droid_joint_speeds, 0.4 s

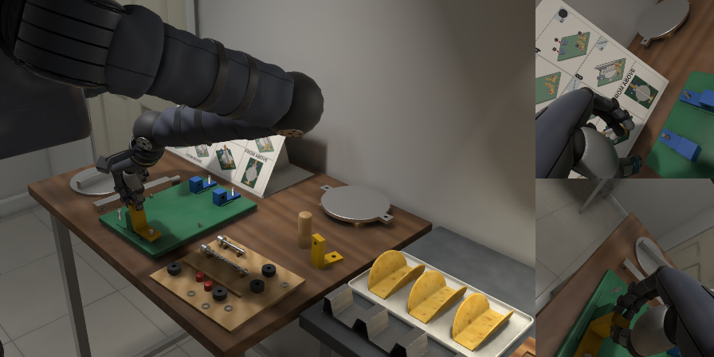R joints 67 9 -117 109 33 -37 24, 274 126 97, 14 4 -99, -16 99 1, 9, tips 15 33 124, 24 58 126, 7 57 126, -10 42 56, -22 41 51. L joints 9 34 -14 106 39 -67 -4, 510 250 132, 0 0 -100, -91 42 0, 29, tips 15 -25 124, 24 -69 126, 6 -69 126, -10 -40 66, -21 -39 59. Torso joints 920. Base. Camera -164 -884 699, 55 70 -46, 79 -61 0

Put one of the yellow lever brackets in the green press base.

[-0.06, 0.01, 0.00, 0.00, -0.09, -0.02, 0.02, 1.00, 0.003, -0.003, 0.002, 0.000, 0.000, 0.000, 0.000, 0.000, 0.000, 0.000, 0.000, 0.000, 0.000, 0.000, 0.000, 0.00, 0.00, 0.00, 0.00, 0.00, 0.00, 0.00, 0.69, 0.000, 0.000, 0.000, 0.000, 0.000, 0.000, 0.000, 0.000, 0.000, 0.000, 0.000, 0.000, 0.000, 0.000, 0.000, 0.000, 0.000, 0.000, 0.000]
